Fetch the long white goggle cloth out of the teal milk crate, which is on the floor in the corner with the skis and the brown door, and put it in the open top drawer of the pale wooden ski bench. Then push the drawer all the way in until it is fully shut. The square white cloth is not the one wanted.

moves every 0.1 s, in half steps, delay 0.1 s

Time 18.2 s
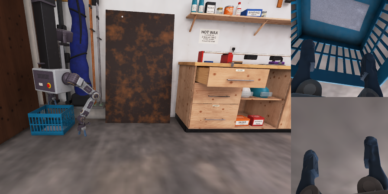C515 R341701580500600500592500460072e371595599 L218648660500600500600500505072e214532665

L468500446500488500500 B509504479
L471500451500488500500 B508504480
L473500452500488500500 B507504481
L475500453500490500500 B507504482
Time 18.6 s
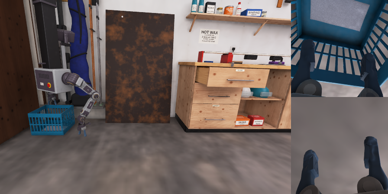C515 R341701581500600500589500454072e372595598 L218648660500600501600500506072e214533671

L473500454500490500500 B507503483
L477500459500492500500 B507503485
L479500462500492500500 B506503486
L480500467499494501500 B505503487
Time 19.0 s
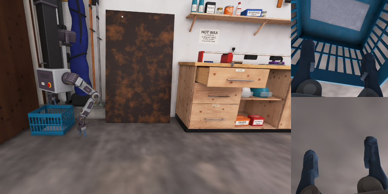C515 R341701581500600500586500449072e373595597 L218647659500600501600500506072e214534676

L481500469500494500500 B505502488
L482500470500494500500 B504502489
L486500475500494500500 B504502490
L488500477 B503502492
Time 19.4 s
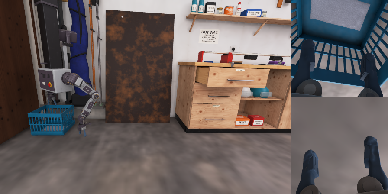C515 R341701581500600500585500447072e374595596 L218648659500600501600500506072e214535679

L490500482500496500500 B503501494
L491500486 B502501495
L494500489 B502501496
L496500493500498500500
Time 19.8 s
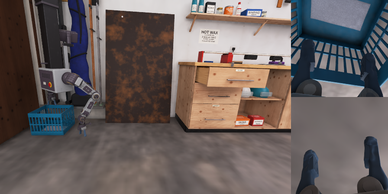C515 R342701581500600500584500445072e374595596 L217648659500600500600500506072e214536681

hold
hold
hold
hold
